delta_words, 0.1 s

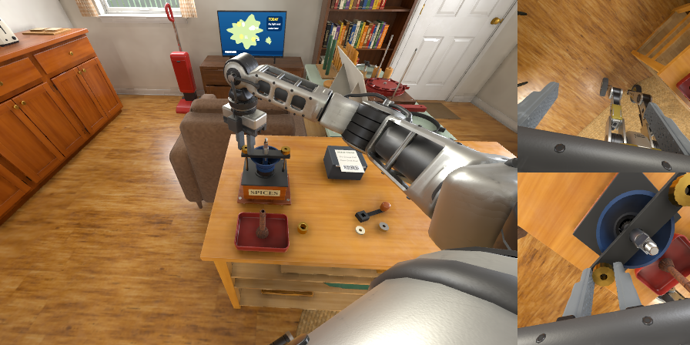R -37 363 456, 0 100 0, 78 0 -63, 26. L -426 121 127, 0 100 0, 89 0 45, 110. Base. Head -27 46. Camera 547, 0 72 70, 100 0 0

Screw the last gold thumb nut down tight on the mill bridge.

R right 0 cw 6 close 12 B500500500
